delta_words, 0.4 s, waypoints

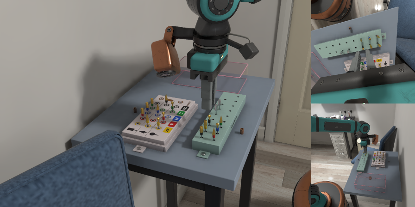R 100 358 674, -1 100 0, -43 0 -90, 17. Camera 442, -2 47 88, 100 5 0

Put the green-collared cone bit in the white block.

R right 25 down 33 near 12 tipaway 0
